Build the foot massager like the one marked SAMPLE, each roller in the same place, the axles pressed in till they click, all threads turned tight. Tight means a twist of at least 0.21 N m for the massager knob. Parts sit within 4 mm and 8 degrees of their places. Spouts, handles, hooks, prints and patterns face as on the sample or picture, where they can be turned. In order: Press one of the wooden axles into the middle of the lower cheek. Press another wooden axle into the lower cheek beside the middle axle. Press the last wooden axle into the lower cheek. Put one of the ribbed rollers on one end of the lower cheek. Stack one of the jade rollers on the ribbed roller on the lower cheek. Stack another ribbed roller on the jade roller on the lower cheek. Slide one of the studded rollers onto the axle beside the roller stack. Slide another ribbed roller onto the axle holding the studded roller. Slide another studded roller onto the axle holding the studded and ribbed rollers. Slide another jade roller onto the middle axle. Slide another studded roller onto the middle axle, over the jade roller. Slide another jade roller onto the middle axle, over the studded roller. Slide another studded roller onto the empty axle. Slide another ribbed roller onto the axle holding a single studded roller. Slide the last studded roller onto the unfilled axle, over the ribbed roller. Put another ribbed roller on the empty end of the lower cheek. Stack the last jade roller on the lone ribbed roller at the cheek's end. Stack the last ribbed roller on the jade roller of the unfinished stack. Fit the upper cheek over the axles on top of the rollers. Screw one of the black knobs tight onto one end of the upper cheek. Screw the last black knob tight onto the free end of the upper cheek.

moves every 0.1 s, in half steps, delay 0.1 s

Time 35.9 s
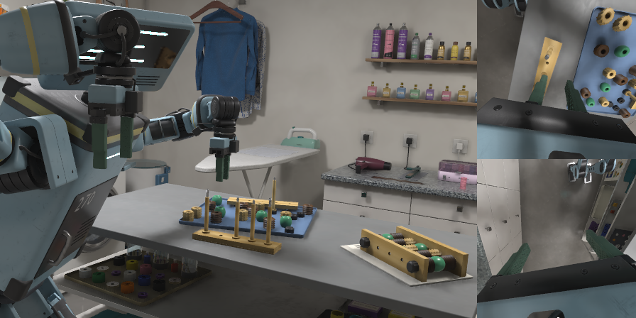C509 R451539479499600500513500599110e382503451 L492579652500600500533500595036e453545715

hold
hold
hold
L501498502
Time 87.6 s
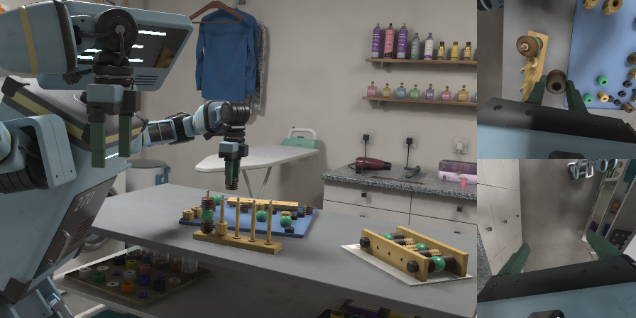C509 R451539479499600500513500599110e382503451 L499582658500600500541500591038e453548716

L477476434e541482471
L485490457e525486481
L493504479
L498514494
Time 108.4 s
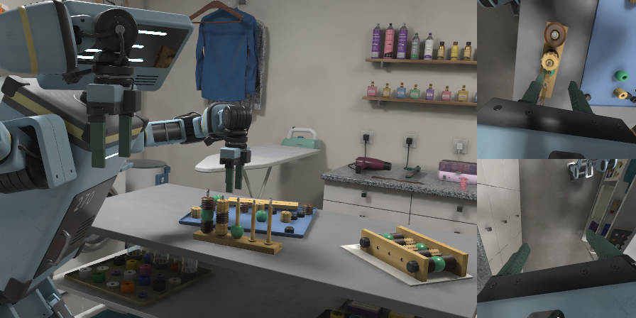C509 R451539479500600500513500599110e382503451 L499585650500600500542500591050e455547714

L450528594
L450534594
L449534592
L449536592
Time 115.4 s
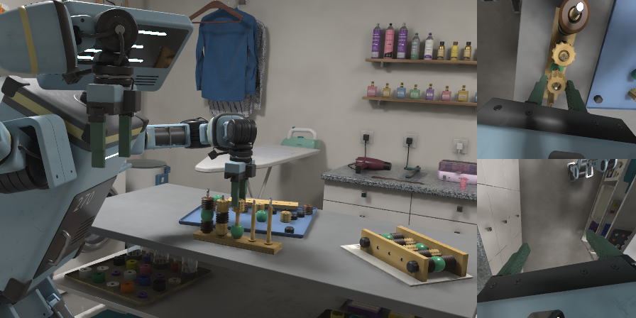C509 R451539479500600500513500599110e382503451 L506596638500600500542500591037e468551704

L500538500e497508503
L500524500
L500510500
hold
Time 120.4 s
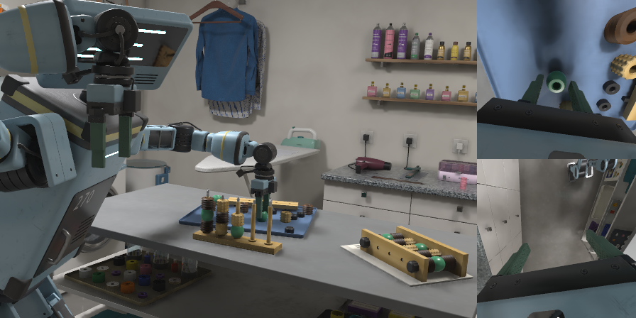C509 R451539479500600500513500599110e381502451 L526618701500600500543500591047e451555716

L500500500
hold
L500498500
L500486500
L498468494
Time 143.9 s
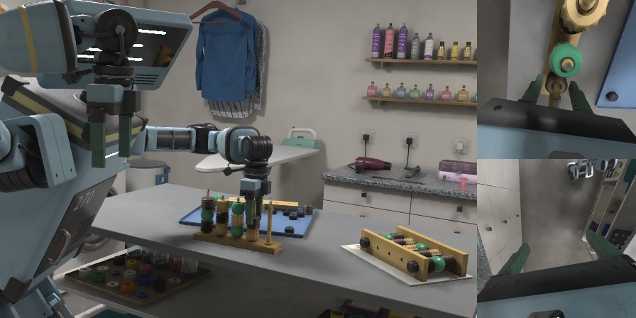C509 R451539479500600500513500599110e381502451 L517605633500600500542500591051e475554697

L501434502
L501416508
L502424523
L503450539501502502500
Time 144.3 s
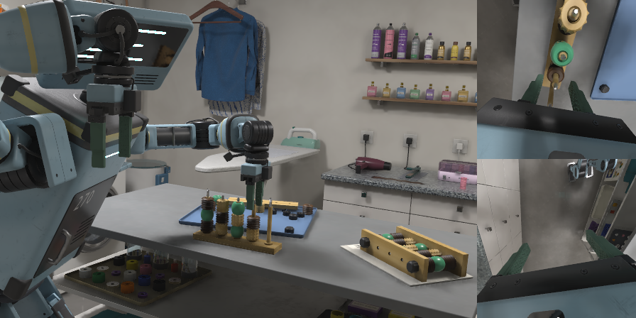C509 R451539479500600500513500599110e381502451 L517592633501600500542500591051e475549696

L506480561501508502500e473488531
L507504580500514500500
L508518597500518500500
L509524605500522500500
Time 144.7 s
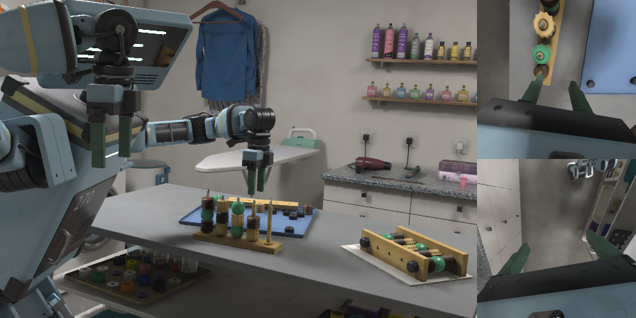C509 R451539479500600500513500599110e381502451 L518586645500600500547500588051e470547703

L510524607500522500500
L510524609499522498500
L508524609501524497500
L508524609502524499500
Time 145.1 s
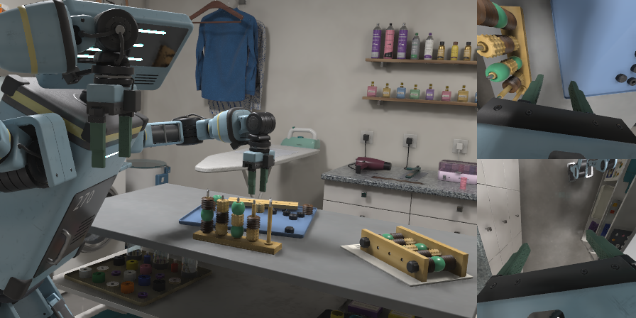C509 R451539479500600500513500599110e381502451 L520592671500600499562500578051e456550714

L510524607500522500500e460496525
L510524607500522500500
L508522609502524499500
L508524609502524499500
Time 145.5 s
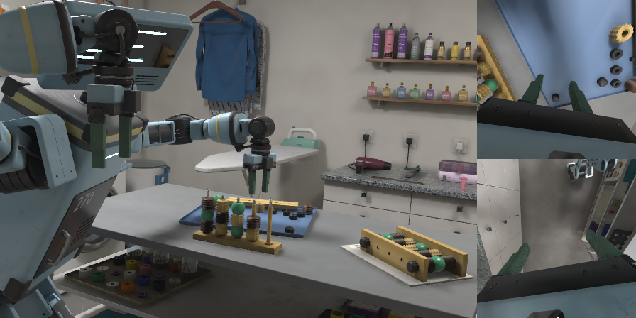C509 R451539479499600500513500599110e382503451 L522596692500600499573501568051e450550717

L510524609501522497500
L510524607501522497500
L509526605502520499500
L508526597500514500500
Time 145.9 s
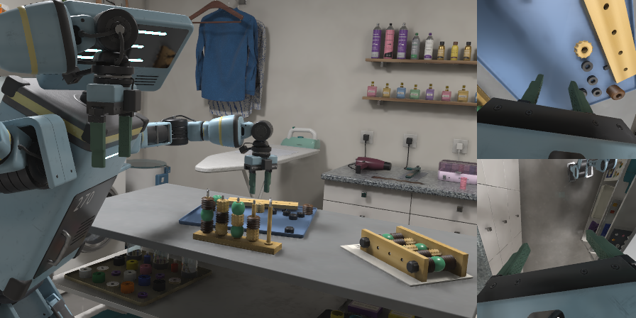C509 R451539479500600500513500599110e382503451 L524602718500600500585500553051e447551719

L507524574500508500500
L504524549
L503522522
L502516506
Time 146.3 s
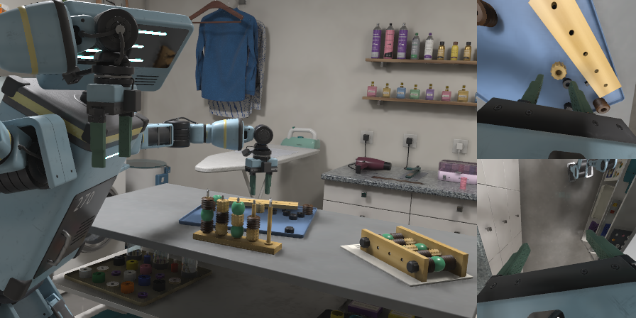C509 R451539479500600500513500599110e382503451 L524607732500600499587500549051e449553718

L502512499
L499508498
L499504498
hold
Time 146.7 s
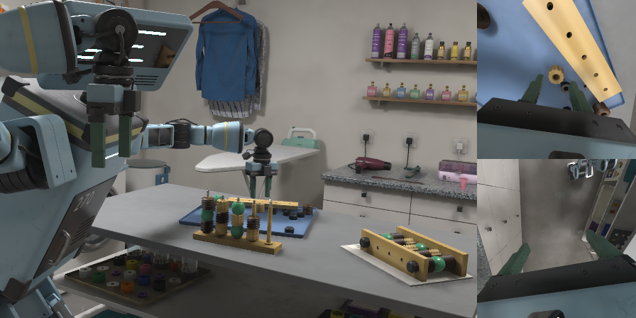C509 R451539479500600500513500599110e382503451 L525610732500600500587500549051e449553718

hold
L500510500
L498522501
L498532501
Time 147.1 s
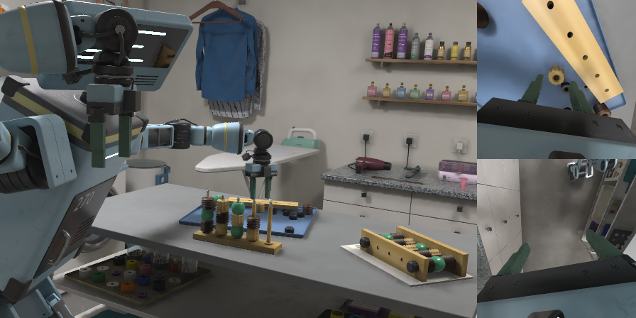C509 R451539479500600500513500599110e382503451 L524611732500600500587500549051e449553718

L500536500
L500530500e499500498
L500522500
hold
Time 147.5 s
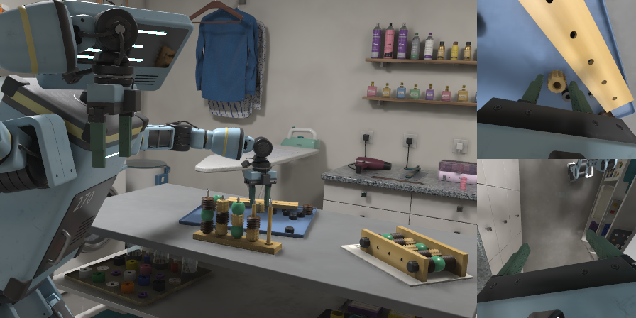C509 R451539479500600500513500599110e381503451 L524618733500600500587500549051e449555717

L499504498
hold
hold
L500500500500500500475
hold
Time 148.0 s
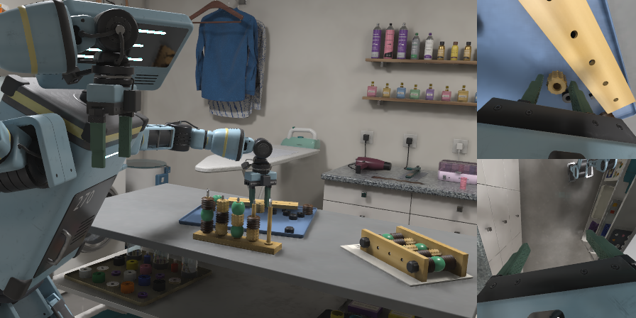C509 R451539479500600500513500599110e382502451 L524618732500600500587500549051e450555717

hold
hold
L500498500
L499484498
L499466492
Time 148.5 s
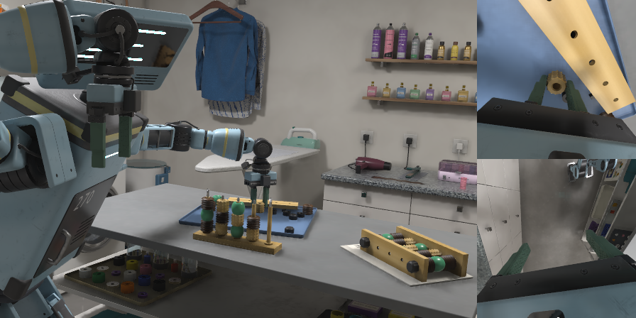C509 R451539479500600500513500599110e381502451 L524618732500600500587500549037e449554717

L498452469500498500500
L495444443500496500500
L493448418500490500500
L492454405500484500500
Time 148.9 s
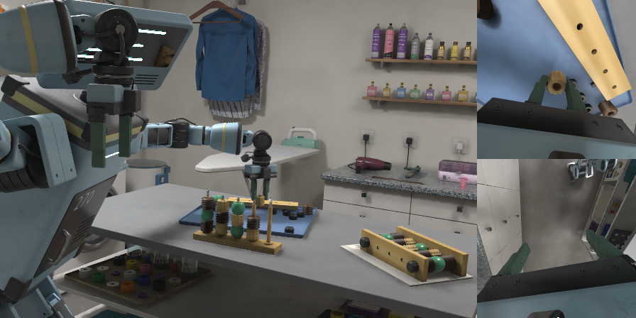C509 R451539479500600500513500599110e381502451 L524609726500600500587500550037e447552719

L492460399499480503500
L494462396499478503500
L493464394498478501500
L491464395498478501500e518486492
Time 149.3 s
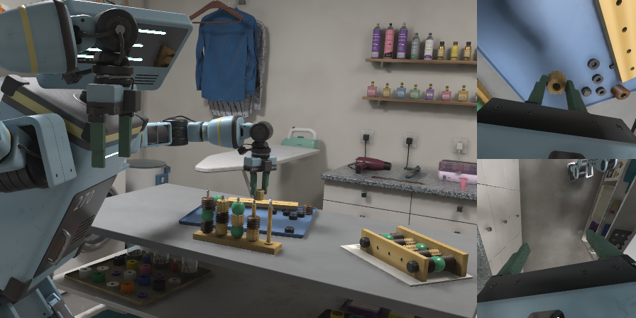C509 R451539479499600500513500599110e381502451 L522600705500600501579500562037e447551719

L491462395498478501500e525484487
L492462397501478502500e535492479
L492462397501476502500e540494475
L492464397498476501500e543490472
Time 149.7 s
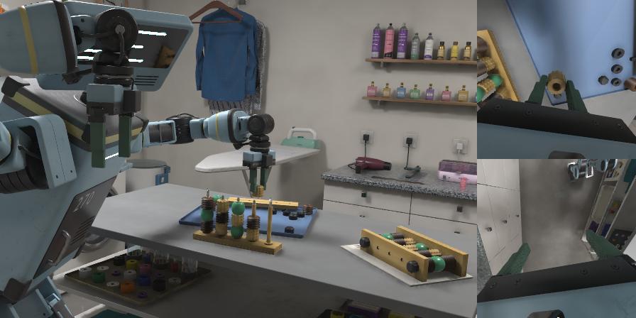C509 R451539479500600500513500599110e381502451 L521592682500600501568499574037e453549716

L492464397498478501500e548490466
L492462397498478501500e550484461
L492462397500478500500
L492466397501478502500
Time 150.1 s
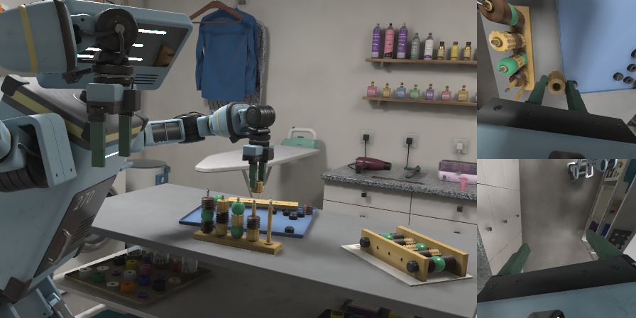C509 R451539479500600500513500599110e381502451 L519584660500600500554500584037e463546709

L492466399500482500500
L492470410498488501500
L493482431498494501500
L496496453
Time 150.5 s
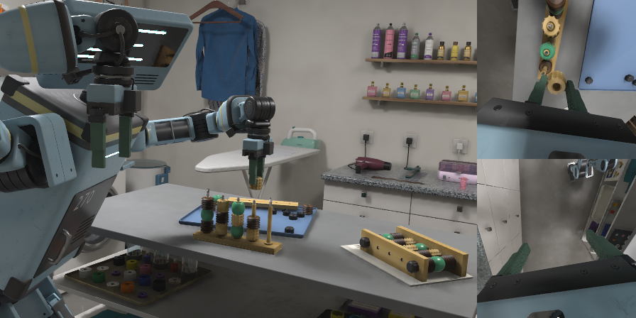C509 R451539479499600500513500599110e382502451 L518577639500600500543500590037e474543698

L498508477
L500516494
L501516502
L501514502
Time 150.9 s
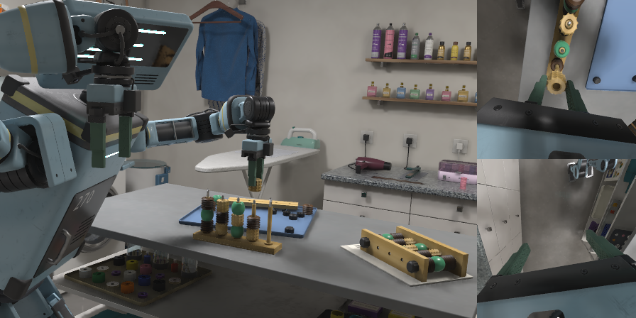C509 R451539479500600500513500599110e382502451 L517578632500600500542500591037e477543694

L500508500
L500506500
hold
hold
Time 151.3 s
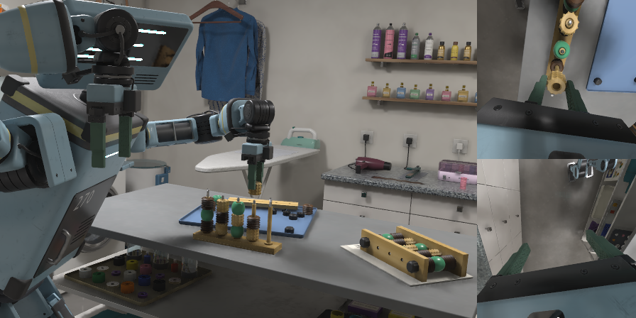C509 R451539479500600500513500599110e381502451 L517580632500600500542500591037e477544694

hold
L500514500e500498500
L500528500
L501536502
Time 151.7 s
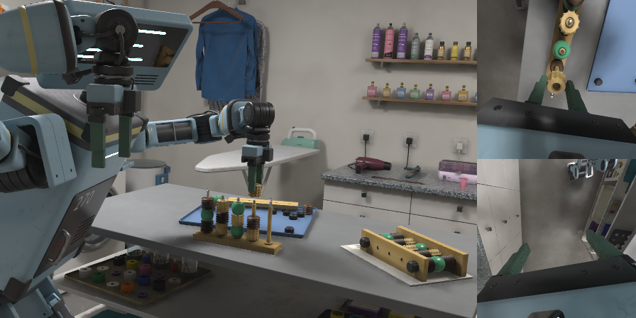C509 R451539479499600500513500599110e382503451 L517582633500600500542500591037e477544695

L500538500
L500546500
L500548500
L500540500
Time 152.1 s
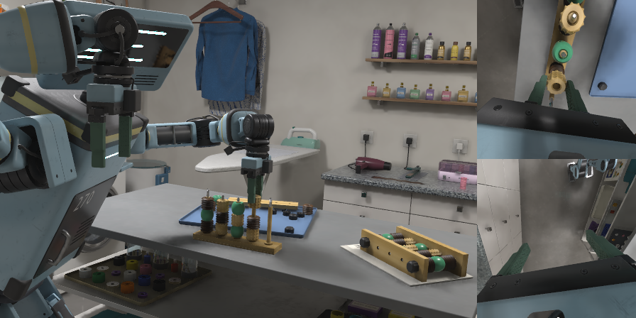C509 R451539479500600500513500599110e381503451 L517591633500600500542500591037e476548696

L500528500
L500514500
hold
hold
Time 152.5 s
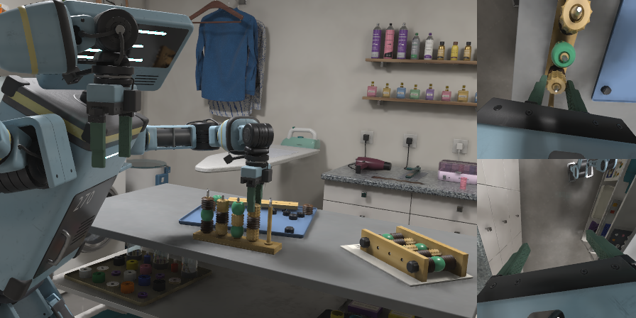C509 R451539479500600500513500599110e382503451 L517596633500600500542500591037e476551696

L500500500
hold
L500500500500500500513
hold
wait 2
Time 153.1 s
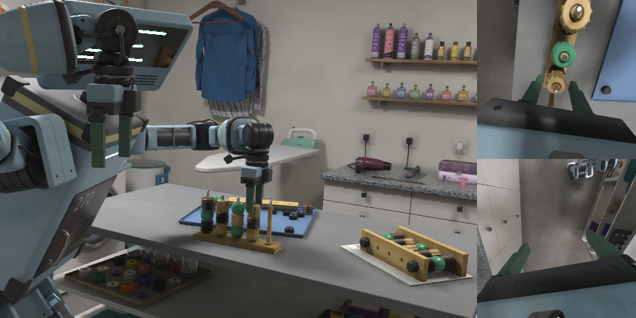C509 R451539479500600500513500599110e382503451 L517596633500600500542500591050e476551696

L500490500
L499472503
L496456512
L489446529
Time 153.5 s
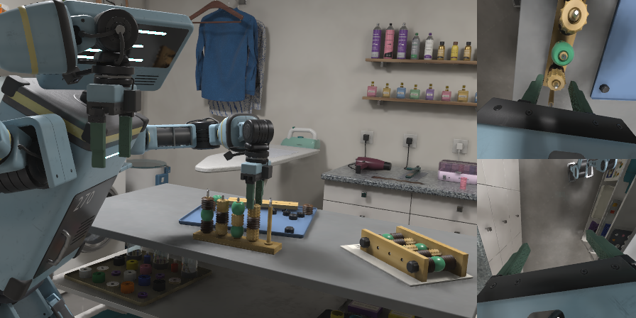C509 R451539479500600500513500599110e382503451 L517591634500600500542500591050e475549697

L480458553e466478537
L470484578
L463508595
L461520600
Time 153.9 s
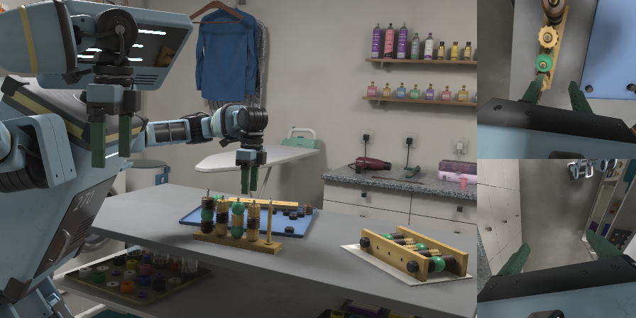C509 R451539479500600500513500599110e381502451 L512586646500600500542500591050e468546704

L461522602
L461524602
L461524602
L461524602
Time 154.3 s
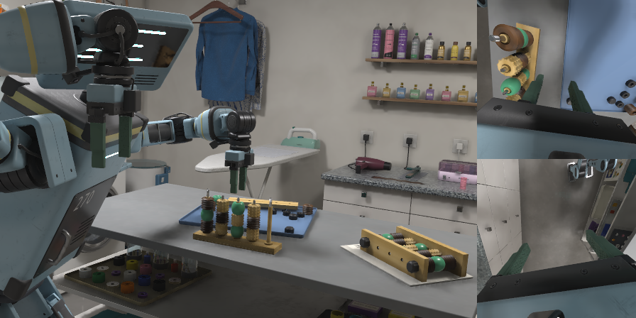C509 R451539479500600500513500599110e382503451 L503591668500600500542500591050e450549717

L461526602
L461526602
L461524602
L462524604
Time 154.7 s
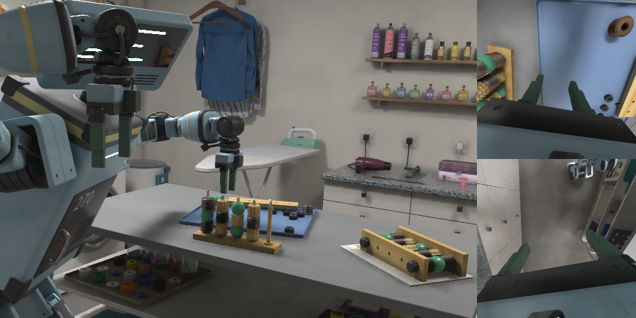C509 R451539479500600500513500599110e381503451 L495596690500600500542500591050e430549725

L462524604e421496511
L460526603e428500506
L461526600e433498502
L464526597501498497500e447496499
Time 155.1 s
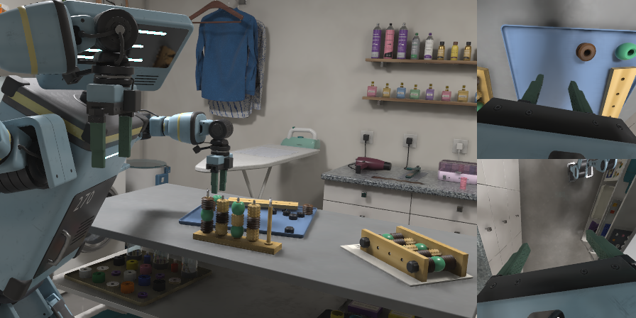C509 R451539479500600500513500599110e381503451 L485602715500600500542501591050e410547727

L469526583e461500499
L479524560
L487522534
L494518513
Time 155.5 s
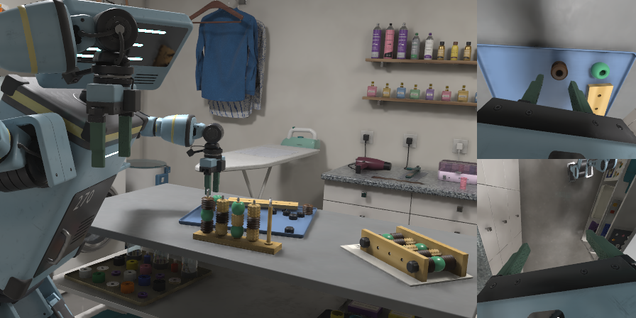C509 R451539479500600500513500599110e381502451 L480607728500600500542500591050e404547727

L499514503
L502510499
L502506499
hold
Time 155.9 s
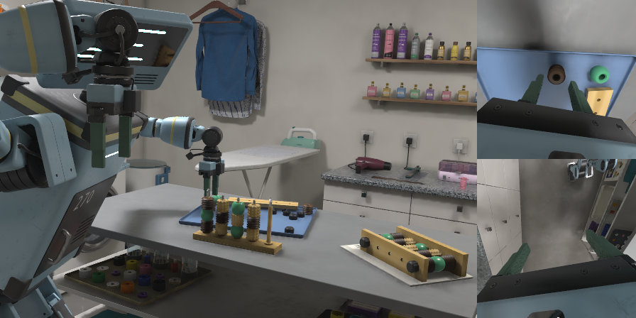C509 R451539479500600500513500599110e381502451 L480610729500600500542500591050e403547727

hold
hold
L500516500
L500530500
L500534500
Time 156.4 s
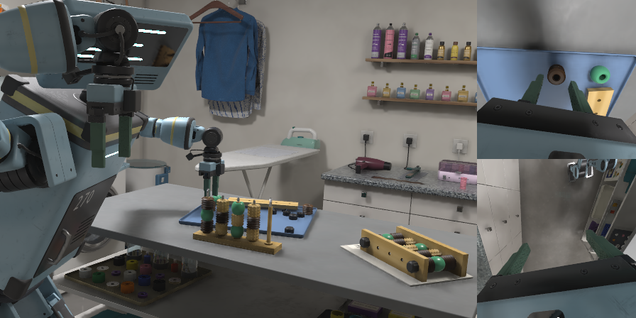C509 R451539479500600500513500599110e381502451 L480611729500600500542500591050e403547727

L500526500
L500514500
hold
hold
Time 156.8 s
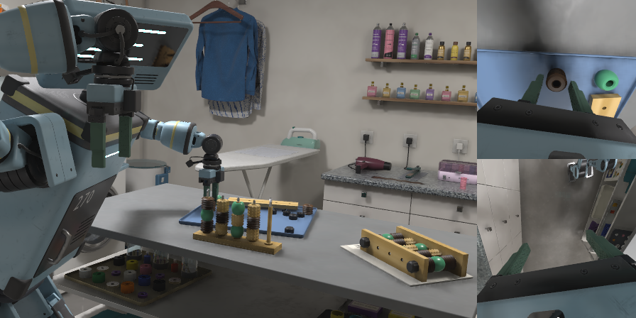C509 R451539479500600500513500599110e381502451 L480617729500600500542500591050e404547727

L500500500500500500475
hold
hold
hold
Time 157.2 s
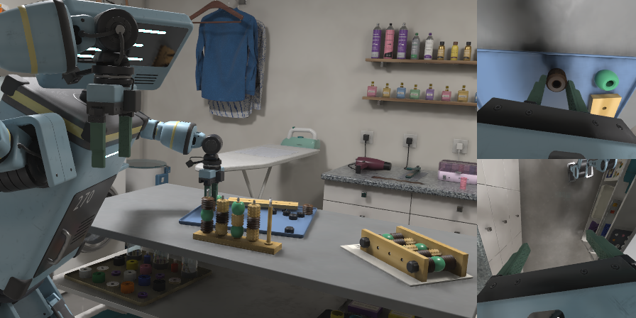C509 R451539479500600500513500599110e381502451 L480617729500600500542500591039e404547727

L499498498
L499484498
L504468492
L514454472
L526446447
